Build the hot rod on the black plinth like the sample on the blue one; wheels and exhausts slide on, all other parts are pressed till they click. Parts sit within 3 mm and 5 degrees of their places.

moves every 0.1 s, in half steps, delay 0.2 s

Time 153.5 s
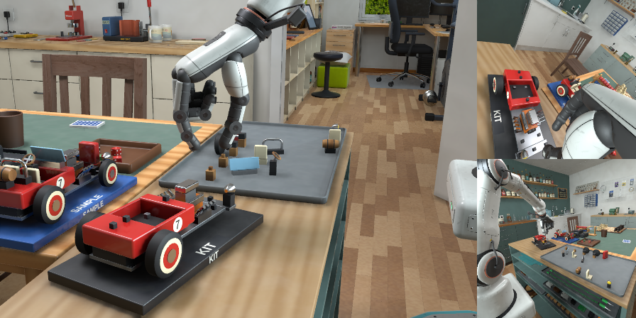C518 R486560466500600498403500475016t522539676i523592677m509562604r486557593l470556584e613465505

R536504566498464499500
R539504570498462499500
R542504573501458498500
R546508579501454498500
R547508586499452497500
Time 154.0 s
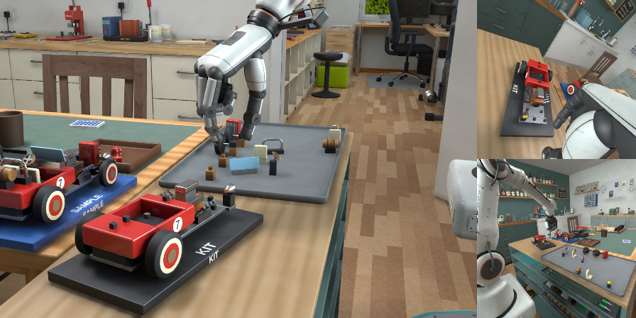C518 R497561486500600499420499440023t521535677i522598678m509562606r486557594l470556584e618463513

R550510591499448497500
R551512592501448496500
R551514592501448496500
R549514587500450496500
R541516575500460494500
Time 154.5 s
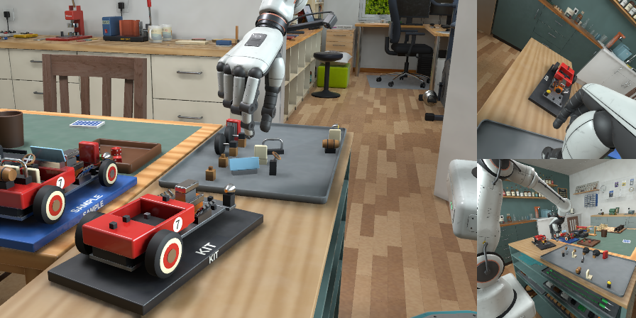C518 R510564510499600500456499410023t521535677i522598678m509562606r486557594l470556584e614464520

R531518556502470494500
R521516534502480494500
R513512520501488496500
R505504509501494496500
hold
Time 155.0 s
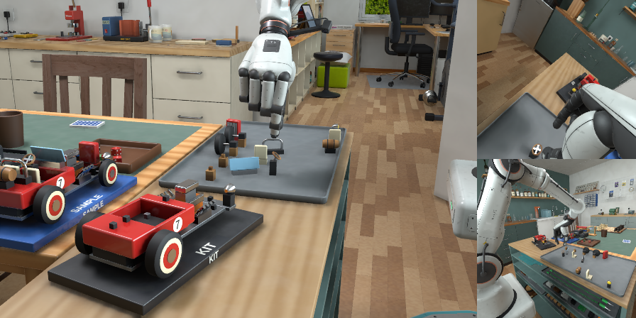C518 R518568525499600500484500401023t521535677i522598678m509562606r486557594l470556584e609467526

R502500501
hold
hold
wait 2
R503500499
hold
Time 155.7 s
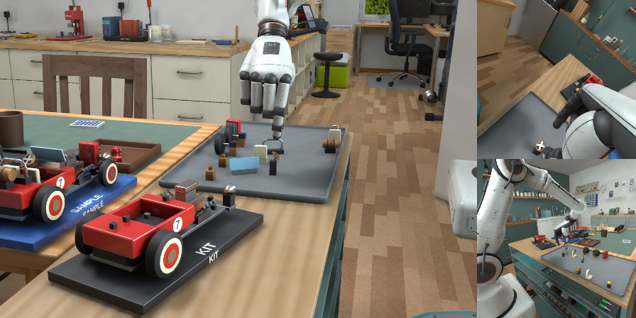C518 R519569526501600500486500401023t521535677i522598678m509562606r486557594l470556584e608468526

hold
R501510503499498502500
R503522503
R503530503
R504532501
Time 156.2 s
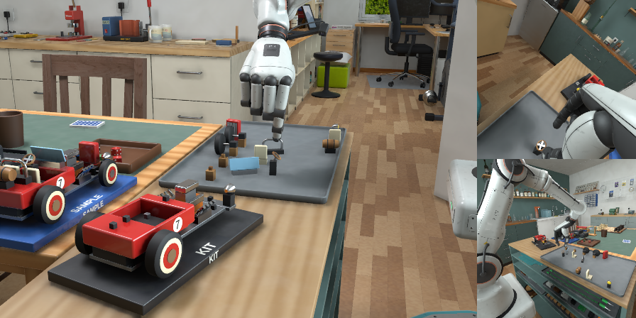C518 R519571526500600500487500401023t521535677i522598678m509562606r486557594l470556584e608468526

R502532501
R502532501
R503526499
R503520499
R502512501
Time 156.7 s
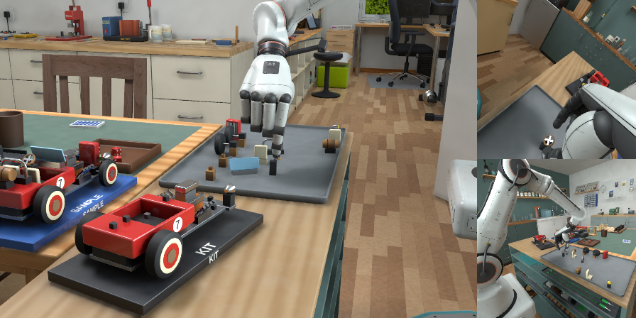C518 R519580526501600500487500401023t521535677i522598678m509562606r486557594l470556584e605470527

R502508501
hold
hold
Rt500504500i500499500
Rt500506500i500496500
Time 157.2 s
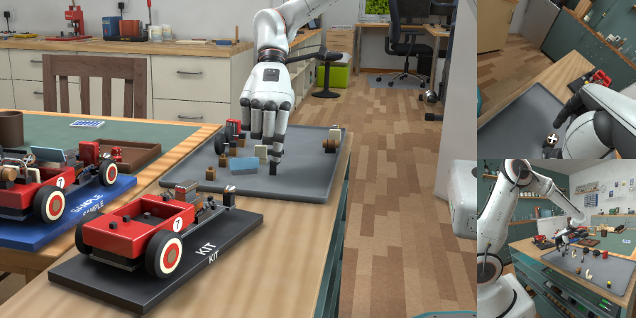C518 R519583526500600500487500401023t521535677i522598678m509562606r486557594l470556584e603470528

Rt500506500
Rt500505500i499496500
Rt500504500i499496500
Rt500504500i500496500
Rt500504500i500495500
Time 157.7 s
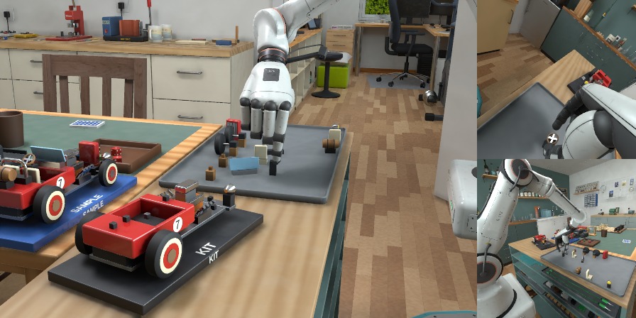C518 R519583526500600500487500401013t522543677i521593678m509562605r486557594l470556584e603470528

Rt499504500i500495500
Rt499504500i500495500
Rt500502499i500497499
Rt501507498i501493498m500500497r500500497l500500498
Rt502512496i502488496m500499495r500500496l501500496
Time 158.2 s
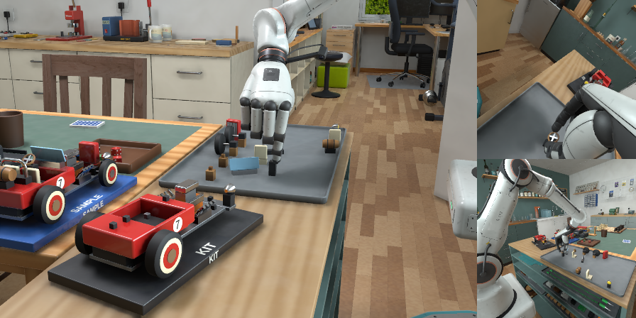C518 R519583526500600500487500401008t521546677i522589678m509562605r486557594l470556584e603470528

R502498501t502513496i502488496m500500495r500500496l501501496
R502494501t501514496i502488496m500500495r500500496l501501496
R502488501t500511497i501490497m500500496r499500496l501501496
R502480501t499502500i500496500m500500496r499500496
R502476501t499498501i500499500m500500496r500501496l500501497
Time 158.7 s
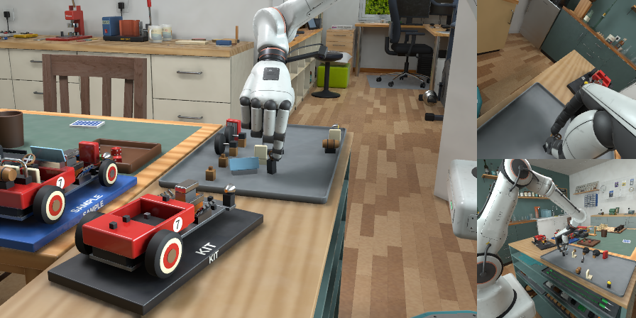C518 R519582526500600500487500401000t523554674i523583676m509562598r486557587l470557579e604470528

R502470501t499499501i500498500m500500496r500501496l500501497
R503470499t500502500m500500496l500501497
R503480499m500501497r499502498l500501498
Rt500504499i500498499
Ri501497499
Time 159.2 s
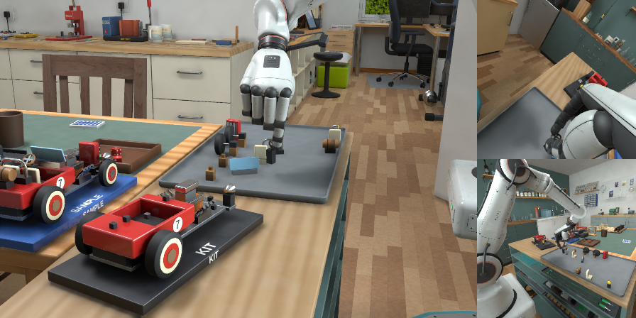C518 R519575526500600500487500401000t522553676i523582677m509563592r486558582l469558574e606469527

Rr500501499
R502496501t500502500i500497500r500501500
R502488501t500501500i500499500r500501500
R502480501t500499500i500501500r500499500
R502476501t500498500r500499500
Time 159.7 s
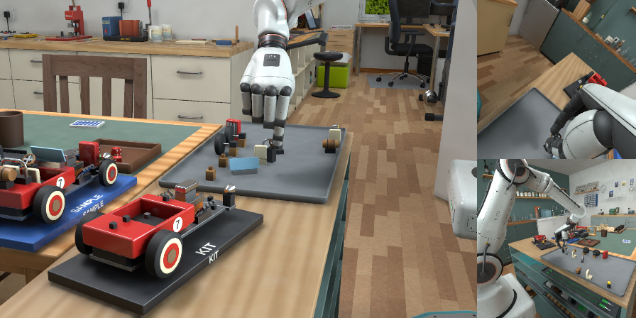C518 R519575526500600500487500401000t522553676i523582678m509563592r486560582l469559574e606469527

R502478501t500497500i499502500
R503486499t500496500i499503500m500500501r500500501l500500501
Rt500489500i499511500m500501504r500499503l501497504
Rt500486501i499513501m500502506r500496505l501497505
Rm500498509r500499508l501497505
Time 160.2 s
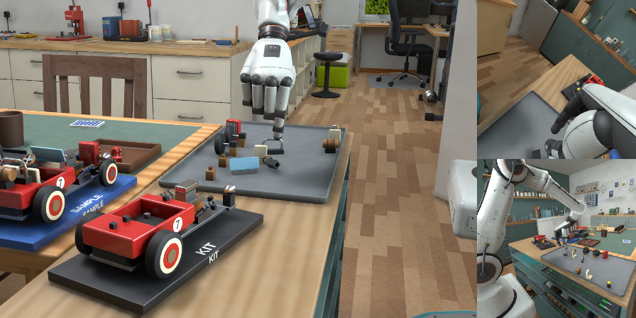C518 R519571526500600500487500401006t522547676i522587677m509564593r486559583l469558575e608468526

R502498501t499494500m499499505r500500506l501498504
Rm499500503r500501505l501500502
Rt500498500m500500503r500500503l501500503
Rm500500503r500500503
Rl500500502
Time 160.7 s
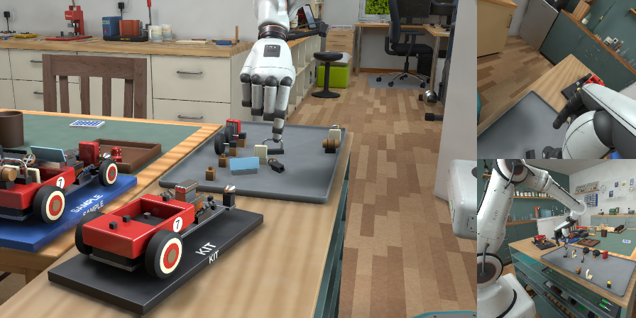C518 R519571526500600500487500401023t521536676i522598678m509563602r486557592l470555581e608468526

Rm500499502l500501502
Rm500499502
hold
hold
R502500501500506500500t500501500i500499500
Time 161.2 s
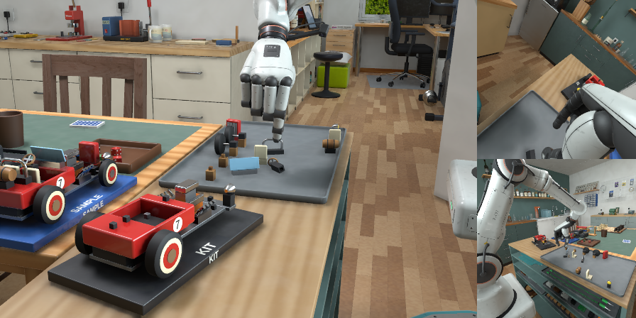C518 R519571526500600500487500401023t521535677i522598678m509562605r486557594l470556585e608468526

R502502501500512500500t500502500
R504500501497524501500
R503500503497536501500t500501500
R505502504497546501500
R503502503497552501500
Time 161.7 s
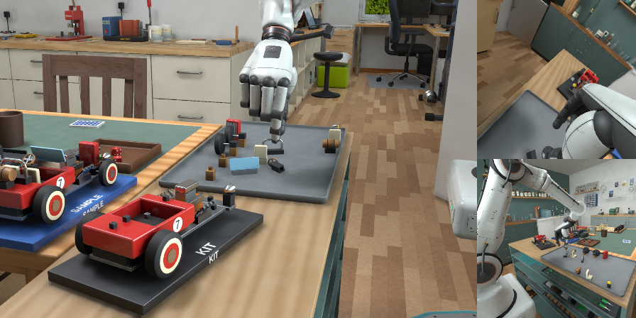C518 R519571527501600499469499405021t522536677i522597678m509562605r486557594l470556585e612466525

R503500503499552504500
R505500504499554504500
R505500504499554504500
R505502504499552504500
R503502503499552504500
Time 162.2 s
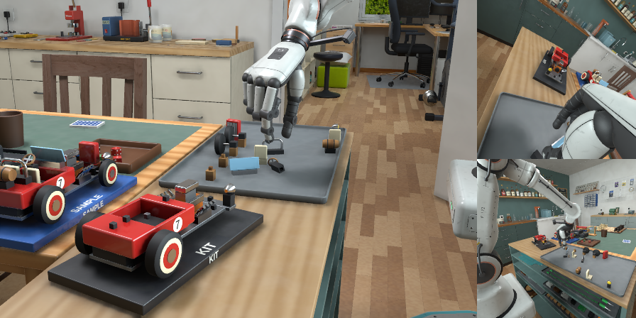C518 R519572527499600496427497432021t522536677i522597678m509562605r486557594l470556585e625461521

R503502503500554504500
R504502501500554504500
R504502501500552504500
R504502501501548503500
R504500501501542503500
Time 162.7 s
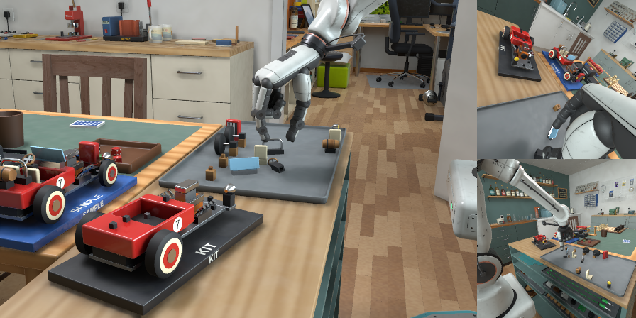C518 R519573528495600496403494475021t522536677i522597678m509562605r486557594l470556585e638459515

R504500501503536503500
R504500501503528503500
R502500501501520503500
R500500500502516501500
R502502501502516501500
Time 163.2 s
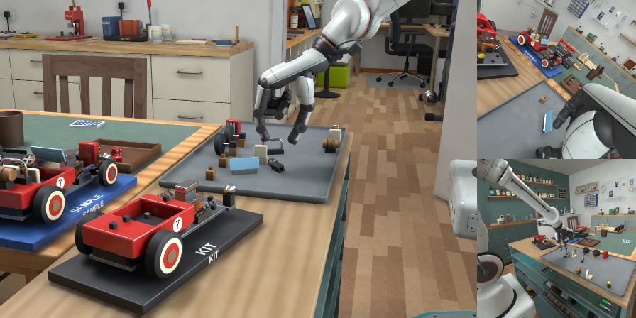C518 R520574529492600499400492504021t522536677i522597678m509562605r486557594l470556585e644459513

R502502501500516500500
R501500503500516500500
R502500501500516500500
R502500501501518503500
R501500503501518503500
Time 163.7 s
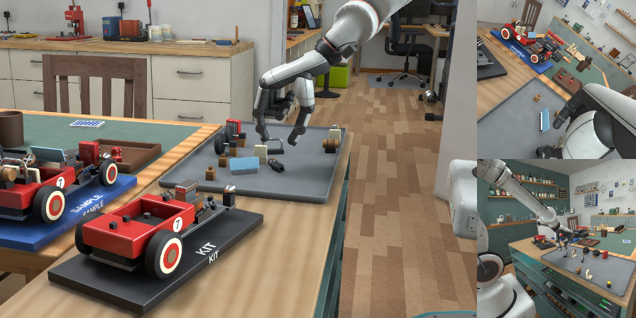C518 R520574529491600500403492521021t522536677i522597678m509562605r486557594l470556585e646459512

R501498503500516500500
R501498503500516500500
R500500500502516501500
R502500501501520503500
R501500503501530503500
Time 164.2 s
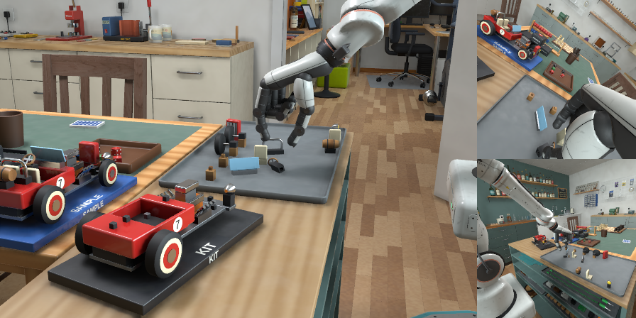C518 R520574529490600501407491534021t522536677i522597678m509562605r486557594l470556585e646459512

R500500504501538503500
R499502502502544501500
R501504503502550501500
R502504501503554503500
R502504501503554503500
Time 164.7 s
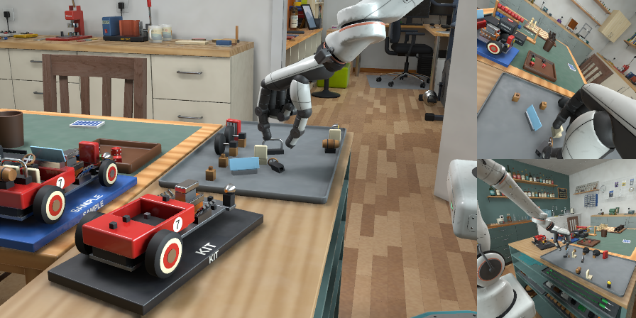C518 R520575530490599506426488567021t522536677i522597678m509562605r486557594l470556585e641459512

R500504500504554501500
R499506502503554499500
R501506503503554499500
R501506503503554499500
R500506500503554499500
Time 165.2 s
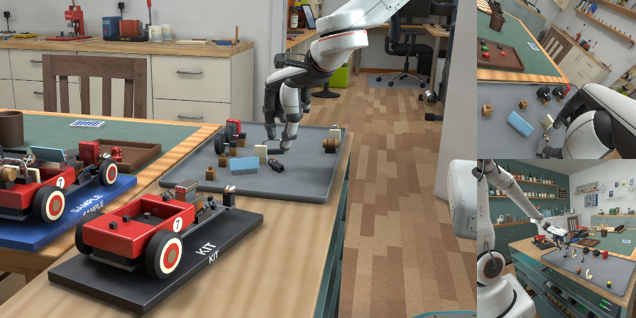C518 R520576531492599514470484594021t522536677i522597678m509562605r486557594l470556585e625461509

R500506500501554498500
R502506501501554496500
R501506503503554497500
R501506503503554499500
R501506503501552498500
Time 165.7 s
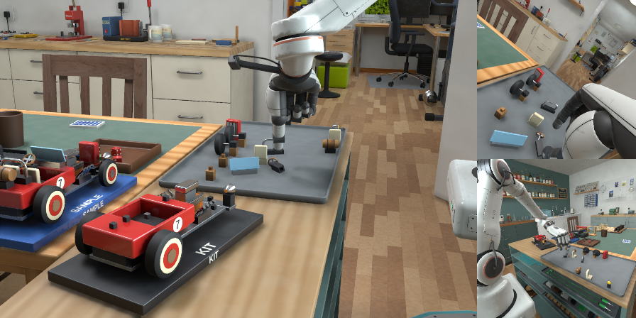C518 R520577531500598519520481596021t522536677i522597678m509562605r486557594l470556585e606468504

R501506503501552496500
R499506504501554496500
R499506504501554498500
R500506504499552497500
R500506504499546497500
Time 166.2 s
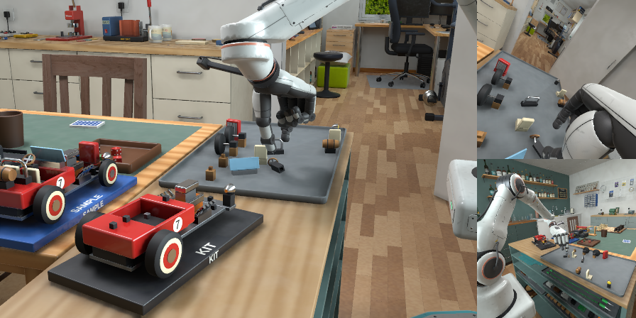C518 R520578532509598520560479577021t522536677i522597678m509562605r486557594l470556585e592476504

R500506504499538497500
R503506503499526497500
R503504503498516499500
R502502501498508499500
hold
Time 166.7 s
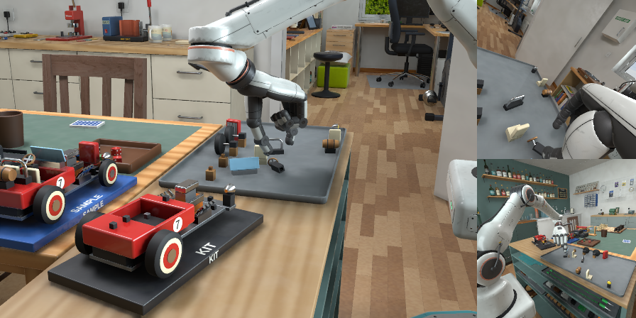C518 R520579532517597515583477550021t522536677i522597678m509562605r486557594l470556585e580487508

R502500501500500500500
hold
hold
R504506501500498500500
R503516503499494502500
R501528503
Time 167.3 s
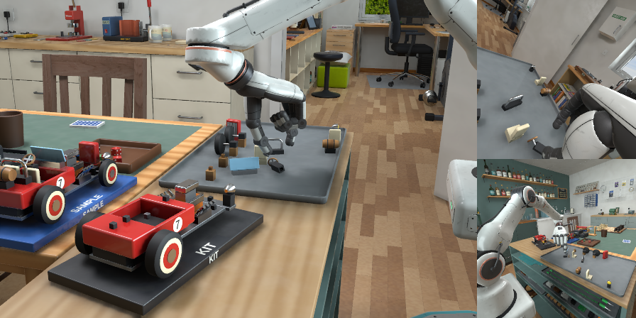C518 R520580533518597515584477550021t522536677i522597678m509562605r486557594l470556585e580487508

R501534503
R502534501
R502524501
R502516501
R502510501
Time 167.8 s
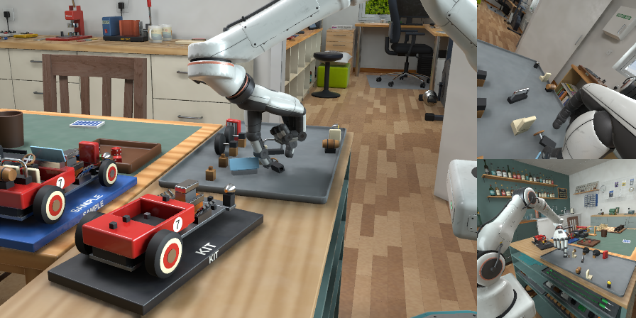C518 R520588533517597515583478552021t522536677i522597678m509562605r486557594l470556585e578489508

Ri500498500
Rt500503500i500494499
Rt500503500
R503502503t500503500i500495500
Rt500504500i500497500
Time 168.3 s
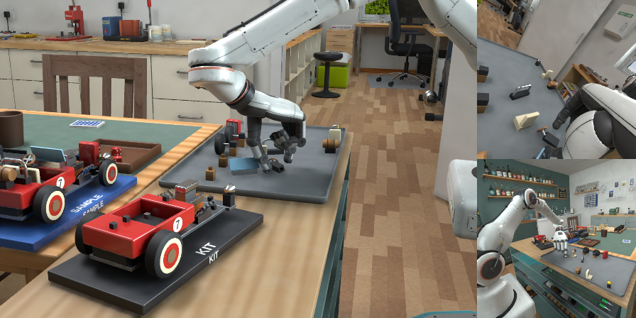C518 R519590533516598515583478552019t522538676i522595678m509562605r486557594l470556585e577489508

Ri500497500
R506502502t500505500i500495500
Rt500505500
Rt500505500i500496500
Rt500505500i500495500
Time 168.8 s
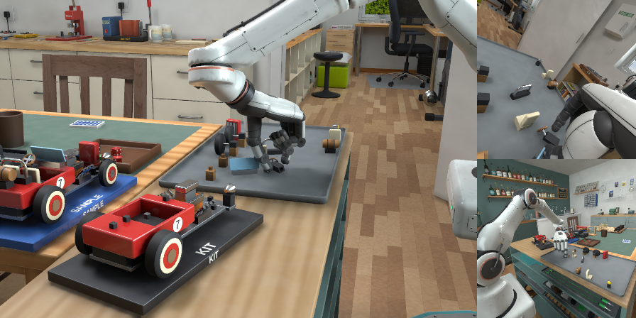C518 R519590533516598515583479552011t521542677i522588678m509562605r486557594l470556585e578489508

Rt500505500i500495500
Rt500505500i500495500
Rt500505500i501495500
Rt500502499i500498499
Rt500507498i501494498m500500498r500500498l500500499
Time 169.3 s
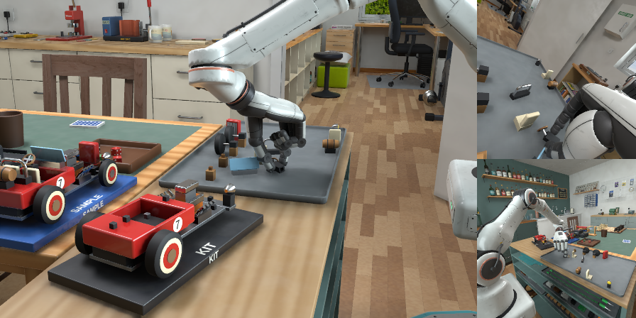C518 R520590533516598515583478552003t521547677i522582679m509562605r486557594l470556585e577489508

Rt501512496i502489496m500499495r500500496l501500496
Rt501515496i502487496r500500496
R502496501m500500495r500500496l501501496
R502492501i502487496m500500495r500500496l501501496
R502484501r500500496
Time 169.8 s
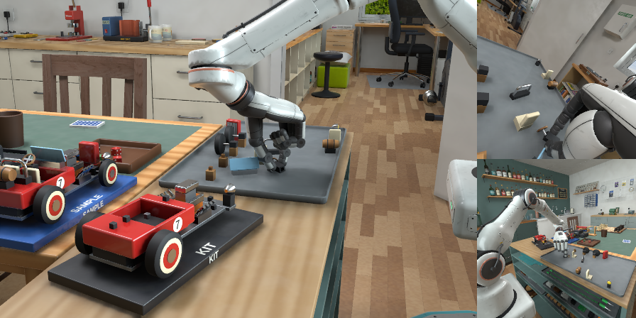C518 R520590533517597515583478552000t521549676i523580678m509561601r486557590l470556581e577490508

R502476501m500500496r500501496l500501497
R502472501i502487495m500500496r499501496l500501497
R502470501
R501476503t502514496m500500496r499501496l500501497
hold
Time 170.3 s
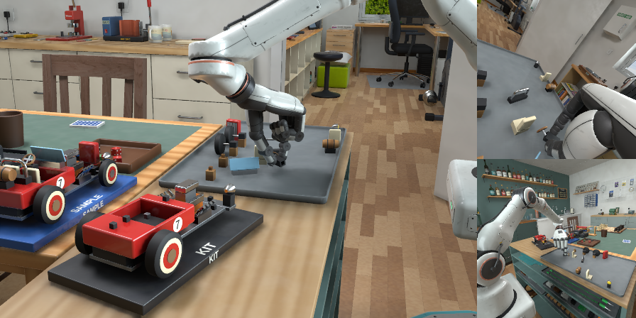C518 R520586533517597515583478552000t521549677i523580678m509562595r486558584l470557576e579488508

R504498501m500501497r500502498l500501498
hold
R502498501m500502498r500502499l500501499
R506500500
R512504498501502503500
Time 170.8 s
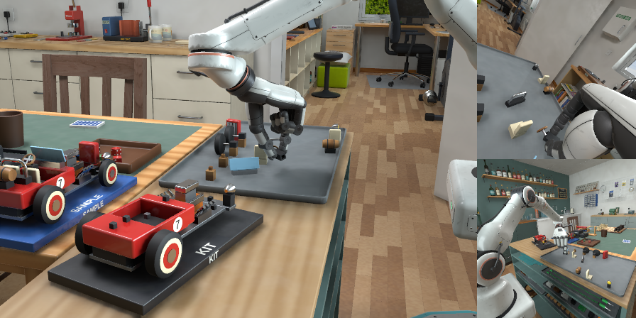C518 R520583533517597515583478552001t521549677i523580678m509563590r486559580l469559573e580487508

R521506496500504506500
R532508491499506508500
R531508493499506508500
R521508496500504506500
R512506498
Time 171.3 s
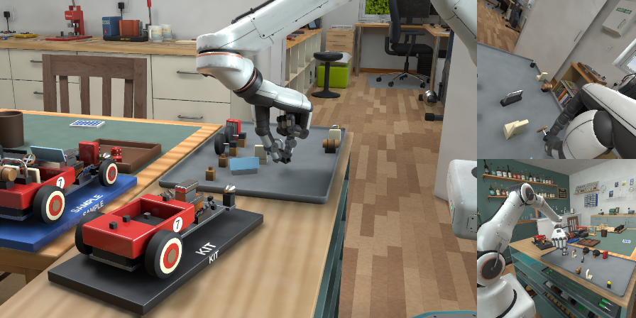C518 R525585531513598515585482549002t521549677i523580678m509564589r486560580l469560572e584482508

hold
hold
R502498501
R502506501499502502500
R504512501499502504500
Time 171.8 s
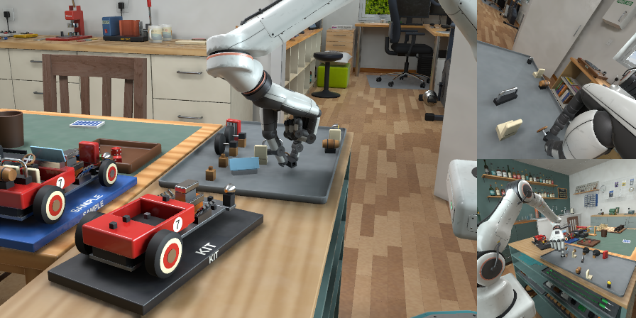C518 R526586531511598515586483548002t521549677i523580678m509564589r486560580l469560572e585482508

R504514501
R502510501
R502506501
R502504501
hold
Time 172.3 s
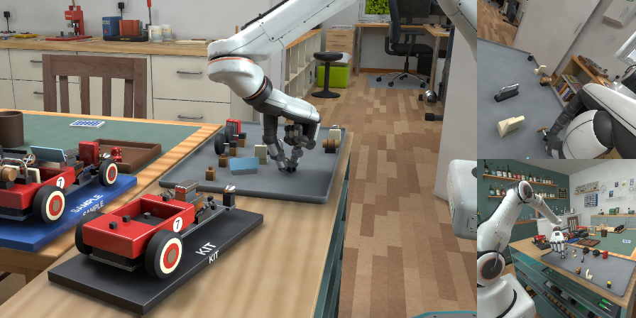C518 R526590531510599514587485547002t521549677i523580678m509564589r486560580l469560572e585482508

hold
hold
Rt502507498i501494498
Rt500501500i500499500
Rt500499500i500501500
Rt500498500i500501500
